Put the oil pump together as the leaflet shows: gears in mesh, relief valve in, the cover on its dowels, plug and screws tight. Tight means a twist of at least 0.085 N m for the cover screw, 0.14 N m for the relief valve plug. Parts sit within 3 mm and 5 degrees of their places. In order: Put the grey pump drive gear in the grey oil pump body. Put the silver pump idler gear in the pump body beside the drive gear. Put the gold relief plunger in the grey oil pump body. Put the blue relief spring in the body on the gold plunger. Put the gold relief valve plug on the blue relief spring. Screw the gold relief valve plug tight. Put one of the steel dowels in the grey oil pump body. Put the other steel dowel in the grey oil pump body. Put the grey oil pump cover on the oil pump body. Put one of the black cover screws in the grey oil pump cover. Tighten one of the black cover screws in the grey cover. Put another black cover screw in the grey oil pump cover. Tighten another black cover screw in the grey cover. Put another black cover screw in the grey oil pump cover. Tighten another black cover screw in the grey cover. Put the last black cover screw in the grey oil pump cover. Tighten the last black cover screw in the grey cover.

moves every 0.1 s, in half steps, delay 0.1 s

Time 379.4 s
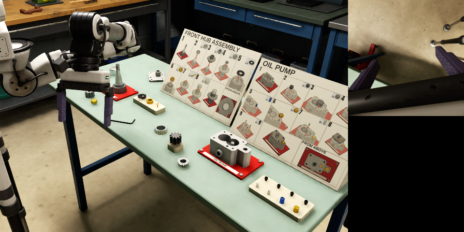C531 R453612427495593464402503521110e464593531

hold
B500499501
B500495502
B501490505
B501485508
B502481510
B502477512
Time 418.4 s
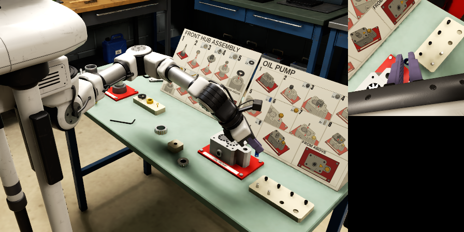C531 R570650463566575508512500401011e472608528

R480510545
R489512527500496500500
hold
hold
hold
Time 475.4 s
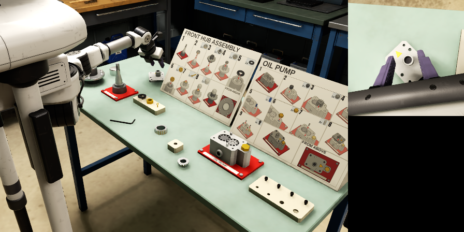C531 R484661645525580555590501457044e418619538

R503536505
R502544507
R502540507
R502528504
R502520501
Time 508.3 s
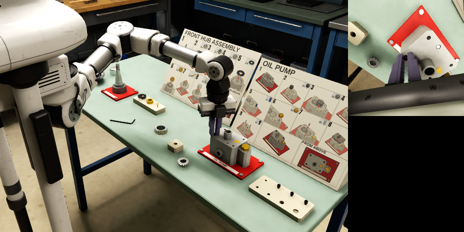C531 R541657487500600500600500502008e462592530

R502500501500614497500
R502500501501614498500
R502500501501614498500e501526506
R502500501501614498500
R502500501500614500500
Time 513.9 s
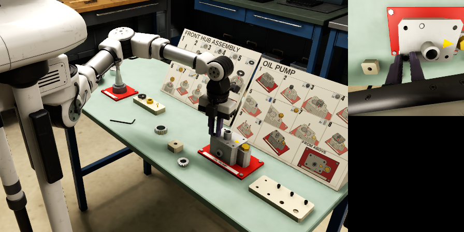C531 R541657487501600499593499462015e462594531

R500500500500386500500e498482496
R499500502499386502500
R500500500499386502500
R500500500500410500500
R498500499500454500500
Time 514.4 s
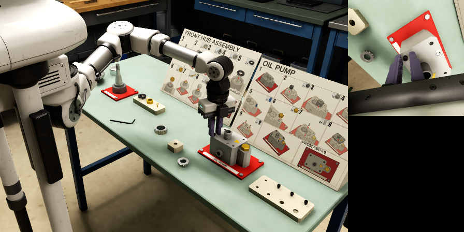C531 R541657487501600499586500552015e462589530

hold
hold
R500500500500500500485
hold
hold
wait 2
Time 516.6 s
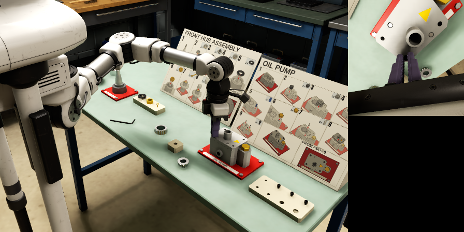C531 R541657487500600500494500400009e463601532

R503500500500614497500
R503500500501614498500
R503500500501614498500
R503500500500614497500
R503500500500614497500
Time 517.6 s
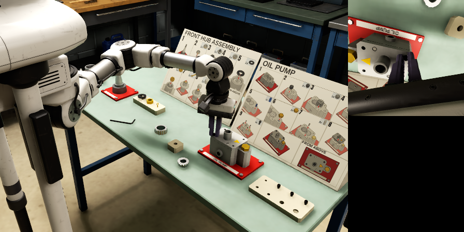C531 R541657487501600500410501543009e463607532

R502500501501614498500
R502500501500614497500
R502500501500614497500
R502500501501614498500
R502500501501590498500
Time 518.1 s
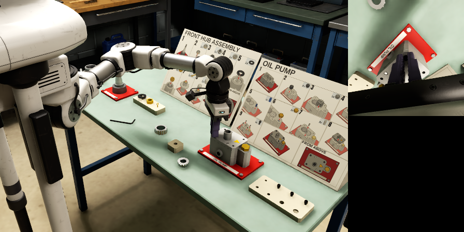C531 R541657487501600499501501600009e463609532

R502500501501546498500
hold
hold
R502500501500500500510
R502500501500500500507
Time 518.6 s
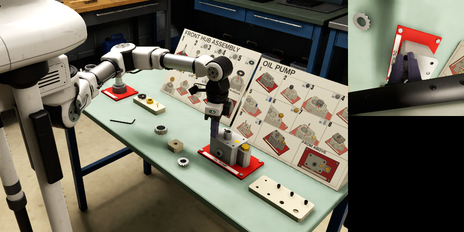C531 R541657487501600499531500595009e463609532

hold
hold
R500500500500492500500e504506498
R500500500500452500500e504506498
R501500498500410500500
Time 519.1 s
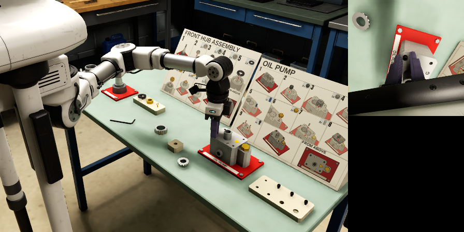C531 R541657487501600499530500595016e463609532

R501500498500388500500
R498500499500386500500
R498500499499384502500
R500500500499384502500
R500500500499384502500
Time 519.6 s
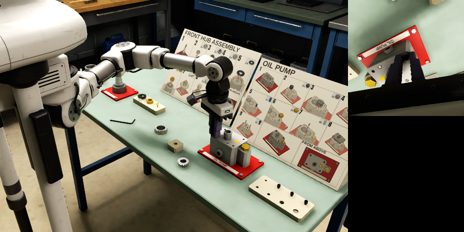C531 R541657487501600500433501574016e463607532

R500500500500384500500
R500500500500384500500
R500500500500384500500e500496500
R500500500499384502500
R500500500498384499500
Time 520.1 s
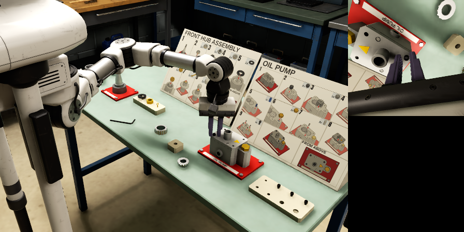C531 R541657487501600500402501479016e463605532

R502500501500384500500
R500500500500384500500
R501500498499384502500
R500500500500384500500
R502498501500384500500
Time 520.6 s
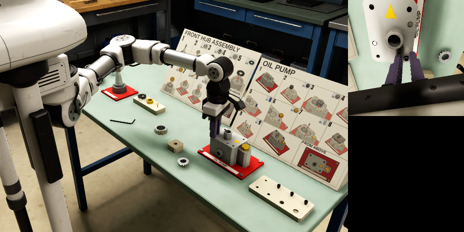C531 R541657487500600500469500405016e463601532

R500500500498384499500
R500500500498384499500e498492499
R499500502499384502500
R499500502499384502500
R500500500500384500500
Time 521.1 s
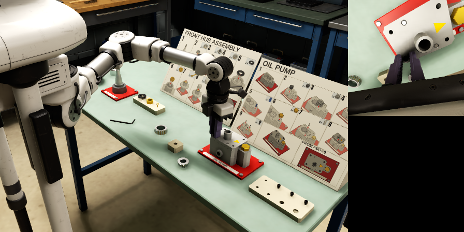C531 R541657487501600499558499419016e462598531

R500500500500384500500
R500500500499392502500
R500500500499430502500
R500500500500472500500
hold
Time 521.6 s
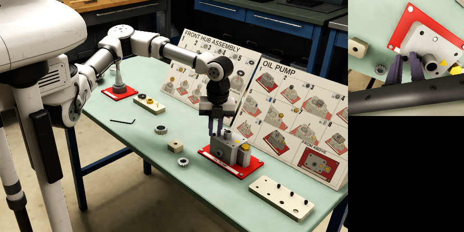C531 R541657487501600499600499499016e462593530

R500500500500500500484
hold
hold
hold
R502500501500508500500
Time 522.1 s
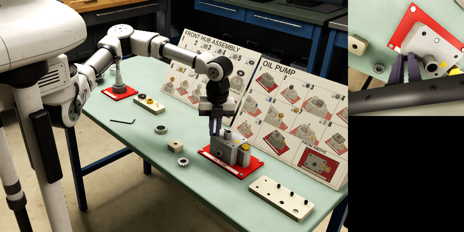C531 R541657487501600499600499500009e462593530

R503500500500548500500
R503500500501590498500
R503500500501612498500e501526506
R503500500500616497500
R503500500498616499500
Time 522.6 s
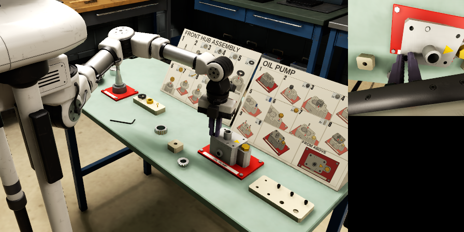C531 R541657487500600500586500449009e462596531

R503500500501618498500
R503500500501618498500
R503500500500616497500
R503498500498616499500
R503498500500618500500
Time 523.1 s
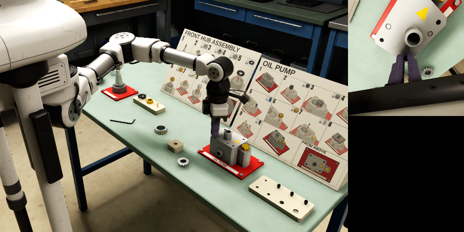C531 R541658487501600500500500400009e463600532

R503498500501618498500
R503498500500616497500e502518501
R502498501500616497500
R502498501501616498500
R500498503501618498500
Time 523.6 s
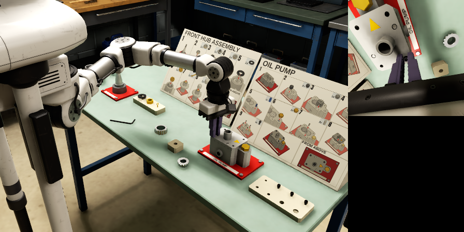C531 R541658486501600499413500450008e463604532

R503498502501618498500
R503498502501618498500
R503498500501618498500
R503498500501616498500e503514500
R503500500501616498500
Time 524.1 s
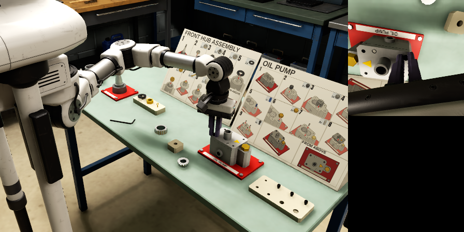C531 R541657487501600500419501559008e463607532

R503500500501618498500
R500500500500618500500
R498500499500618500500
R500500500500610500510
R500500500501570498509
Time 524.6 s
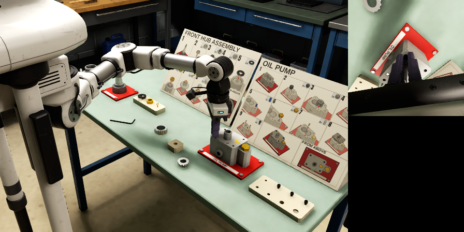C531 R541657486501600499511501599008e464609532

hold
R499500502500504500500
hold
hold
hold
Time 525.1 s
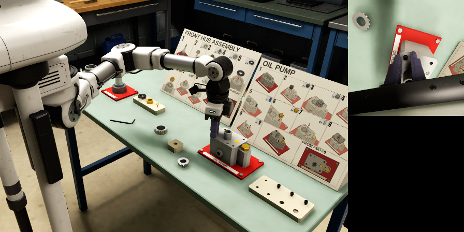C531 R541657487501600499531500595018e463609532

hold
R501484498500496500504
R507466495500486500500
R523452477500462500500
R539450460500436500500
R554460444502414501500e569472460
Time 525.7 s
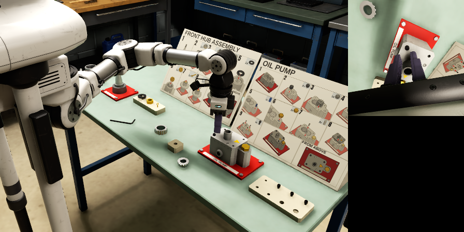C531 R545649482501600499505500600022e469604529

R562474437502400501500e575476452
R562488437500394500500e570476450
R560496440500392500500
R556504442498392499500
R554508444500392500500
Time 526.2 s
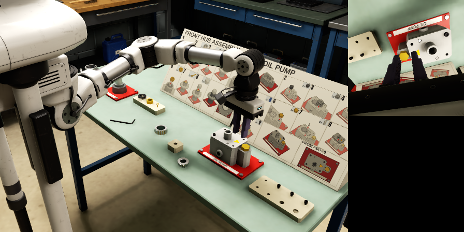C531 R561645467500600500423500563022e487598516

R553514445500392500500
R553518445501394498500
R552526447501394498500
R553532445501392498500
R554544444500392500500
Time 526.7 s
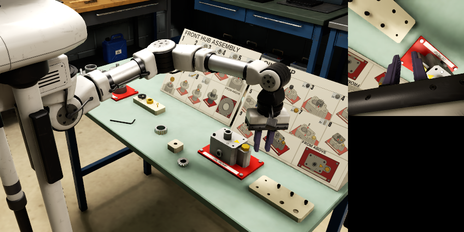C531 R574650454500600500402500482022e498597505

R554554444501396498500
R544558453501414498500
R532554466500438497500
R519542482500462497500
R510528490500478500500
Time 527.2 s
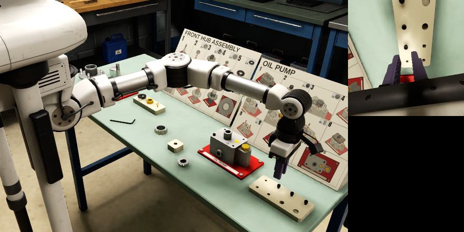C531 R586663442500600500441500419022e508602490

R504512495500490500500
R501504498
hold
hold
R499510502
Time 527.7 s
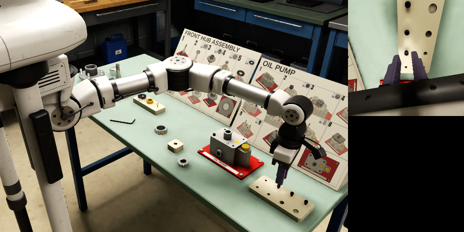C531 R586666442500600500446500416022e510604488

R497520500
R498526503
R499524502
R499518502
R500510500
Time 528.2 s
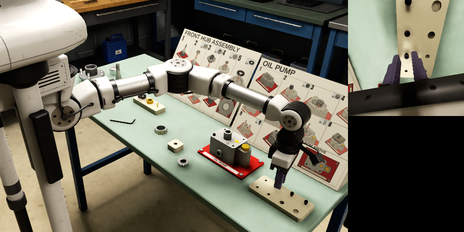C531 R586671442500600500446500416022e509607489

R500504500
hold
R500500500500502497478
hold
R500500500500500500500
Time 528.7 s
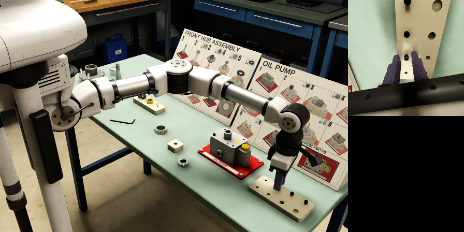C531 R586672442501600500446501416022e509607489

hold
R500500500
hold
hold
hold
R500486500
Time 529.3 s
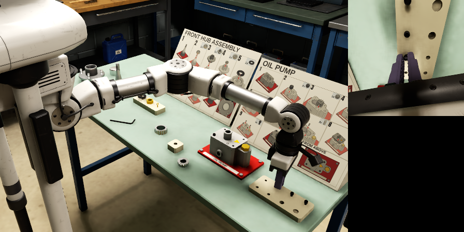C531 R586672442501600500446501416009e509607489

R498472503500494500500
R492458517500466500500
R484452533500434500500
R478454544500412500500e472476542
R474462546500402500500
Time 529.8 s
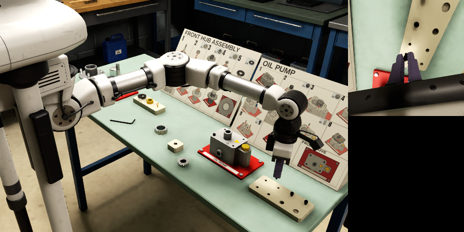C531 R584663447501600500475501403009e507602492

R474472546500398500500
R477476545500398500500
R477480543500398500500
R478480541500398500500
R478482541499398502500
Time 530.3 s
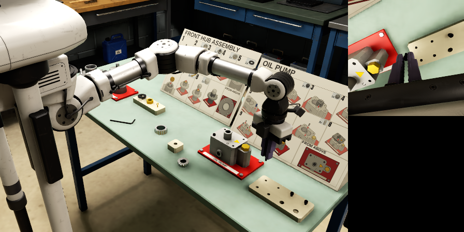C531 R577655459501600500569499427009e498595504

R479482542499398502500
R478484544500398500500
R475486544500398500500
R474486549500398500500
R472490552499400502500
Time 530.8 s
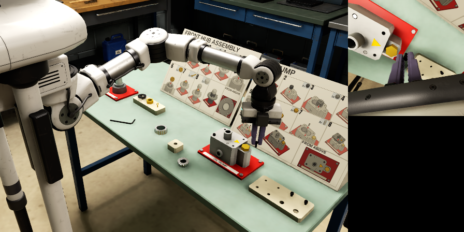C531 R570651471501600500599499511009e489588511

R473496550500412500500
R477502545500430500500
R484506533500454500500
R488508521499472502500
R494506511500486500500
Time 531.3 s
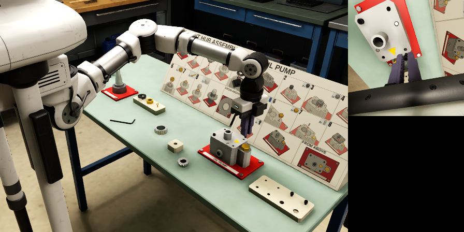C531 R565652481501600500579499562009e482585516

hold
R500500500
hold
R500500500500498500500
R501504498499486502500
R501508498499476502500
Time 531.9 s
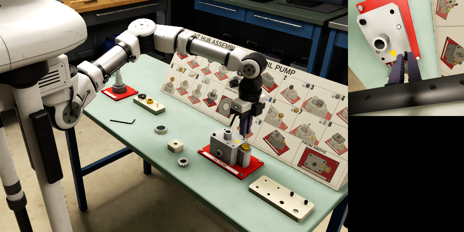C531 R565652481501600500576499565009e481585517

R501510498500480500500
R500508500
R500508500
R500508500
R500506500
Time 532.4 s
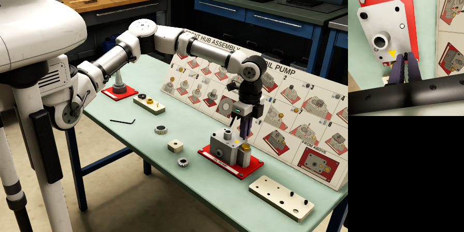C531 R565654481501600500569499573009e482585516

R500504500
hold
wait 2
R500504500
R500508500
R500510500
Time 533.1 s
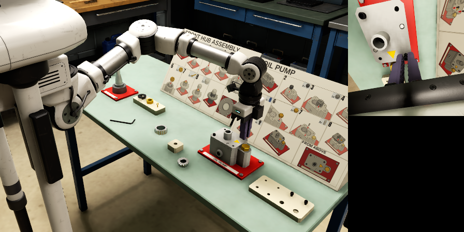C531 R565655481501600500569499573009e482586516

R500508500
hold
R501506498500508500500
R501504498500546500500
R501504498500588500500e501526508
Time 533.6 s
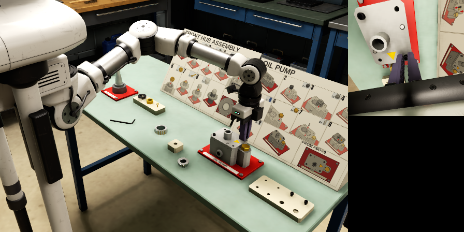C531 R565656481501600500570499571009e482586516

R502504501500610500500
R502504501500614500500
R503504500500616500500
R503504500498616499500
R503504500498616499500
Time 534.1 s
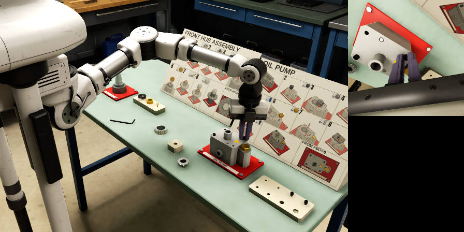C531 R564656481500600500598500479009e483592518

R503504500500616497500
R503504500500616497500
R504504501500616497500
R504504501500616500500
R504504501500616500500
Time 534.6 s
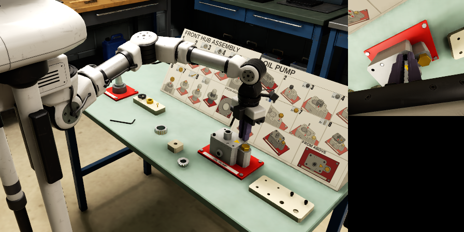C531 R564656481501600500541500409008e483596519

R506504499498616499500
R506502499498616499500
R504502498500616497500
R504502498500616497500
R504502498498616499500
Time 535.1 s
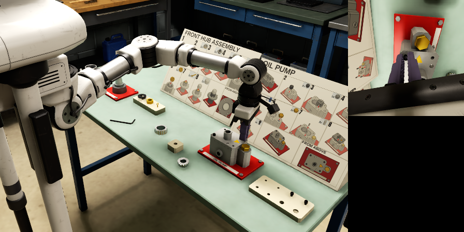C531 R564657481500600500443500418008e483599520

R504502498498616499500
R504502498498616499500
R504502498500616500500
R504502498501616498500
R504502498500616497500
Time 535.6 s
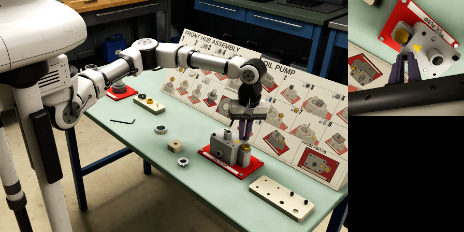C531 R564657481500600500400500506008e483601520

R504502498498616499500
R504502498500616500500
R504502498500616500500
R504502498501616498500
R503502500500616497500
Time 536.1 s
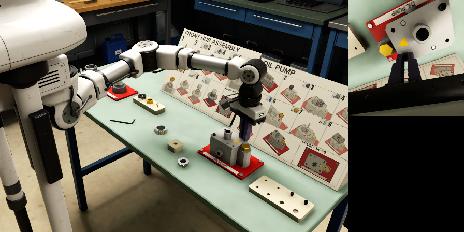C531 R564657481500600500454500589008e483603520

R503502500498608499500e503512500
R503502500500570500500
hold
hold
hold
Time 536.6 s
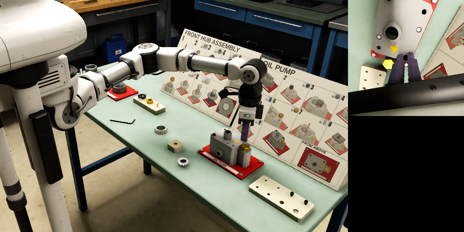C531 R565657481500600500524500597008e484605520

R503502500501500498510
R503502500501500498507
hold
hold
hold
hold
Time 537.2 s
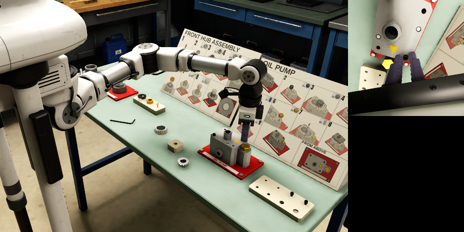C531 R565657481501600500524500597015e484605520

R500498500500476500500
R500498500498432499500
R500500500498400499500
R499500502499388502500
R500500500499386502500
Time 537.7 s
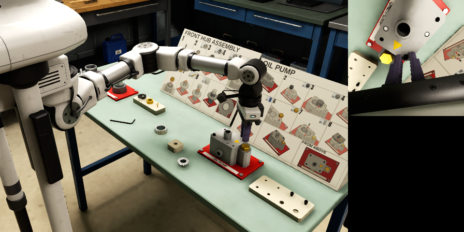C531 R565657481501600500474500596015e483604520

R500500500500384500500e500496500
R500500500500386500500
R500498500500386500500
R500500500500386500500
R500500500500386500500
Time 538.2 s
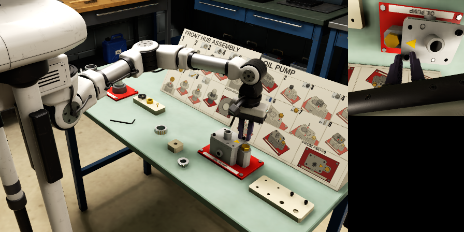C531 R565657481501600500404501527015e483602520

R500500500500386500500
R500500500498384499500
R500500500498384499500
R500498500500386500500e497494500
R498498499500386500500
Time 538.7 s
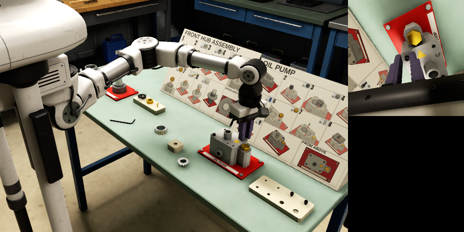C531 R565657481501600500428501431015e483599520

R498500499500386500500
R500500500499386502500
R500500500500386500500
R500500500500386500500
R500500500500386500500
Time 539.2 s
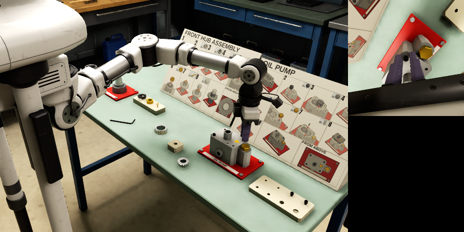C531 R565656481501600500522500402015e483596519

R500500500500386500500
R500498500500386500500
R500498500500386500500
R500500500500384500500
R500500500500384500500
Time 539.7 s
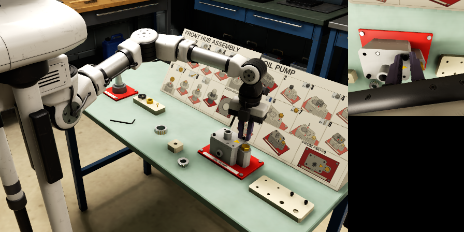C531 R565656481501600500595499469015e483591518

R500500500500386500500e500490497
R500500500500386500500
R500500500500386500500
R500500500500410500500
R500500500500454500500
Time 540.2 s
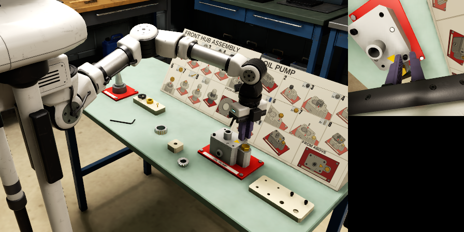C531 R565656481501600500576499565015e482587517

hold
hold
R500500500500500500484
hold
hold
hold
